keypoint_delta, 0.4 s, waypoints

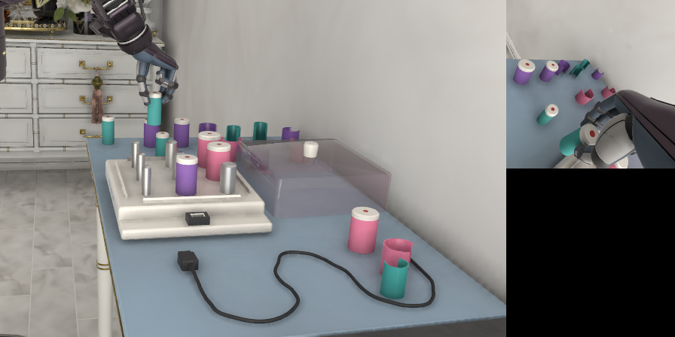R -171 266 1264, 1 100 0, 76 -1 65, 20, tips 12 21 104, 21 53 105, 5 53 105, -8 35 48, -18 34 44. Base. Camera 418, 2 30 95, 100 -7 0

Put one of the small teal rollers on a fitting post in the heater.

R501491333510499509487500489t503519495i498491497m499492497r500500500l500501499 B500500500
